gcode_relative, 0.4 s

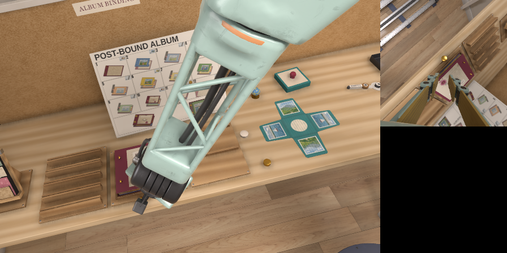R 725 -391 72, 16 -49 -86, 61 -63 47, 33. Base. Camera 634 46 778, -5 -65 -76, -98 19 -11

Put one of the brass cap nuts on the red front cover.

G91 G1 X35.2 Y28.1 Z-12.8 A-7.1 B23.4 C15.3 S33.0
